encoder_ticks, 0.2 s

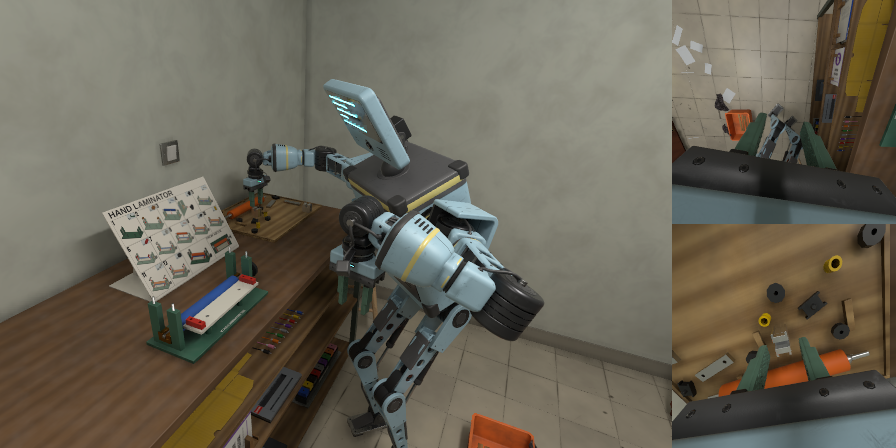R joints 102 90 -78 77 -90 89 -140, 383 -681 78, 0 0 -100, 80 60 0, 42. L joints 126 71 -76 123 107 -108 -94, 380 338 221, 0 0 -100, 51 -86 0, 48. Torso joints 419. Base. Camera 710 954 719, -37 -83 -41, -92 39 5
3213,3073,1162,2930,1028,3062,460,42,3484,2860,1187,3449,3265,816,973,48,419,0,0,2048

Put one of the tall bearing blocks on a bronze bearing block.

3209,3074,1162,2920,1026,3057,449,42,3484,2860,1187,3449,3265,816,974,48,419,0,0,2048
